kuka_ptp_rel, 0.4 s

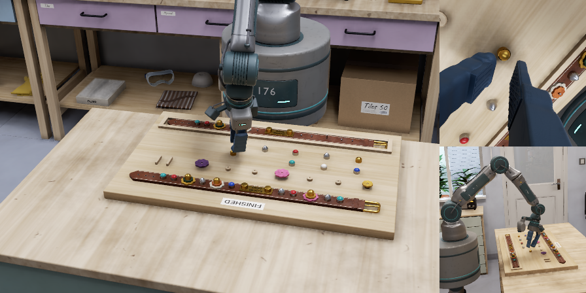R joints 6 45 103 -9 50 -103, 497 -79 65, -32 -8 -94, -92 -22 33, 20. Torso joints 264. Camera 1890 63 888, -85 -11 -51, -11 99 -3

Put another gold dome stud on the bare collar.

PTP_REL {A1 0.86, A2 1.06, A3 -0.15, A4 -0.47, A5 -0.94, A6 -0.40}
